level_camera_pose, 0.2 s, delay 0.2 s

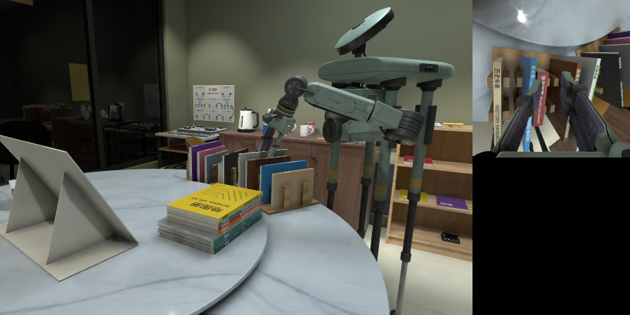R 118 197 1072, -32 91 27, -54 -41 74, 28. Base. Camera 379, 0 21 98, 100 -1 0
R529549518468591527446459574028 B500500500

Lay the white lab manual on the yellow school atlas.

R530547542491599509449488585028
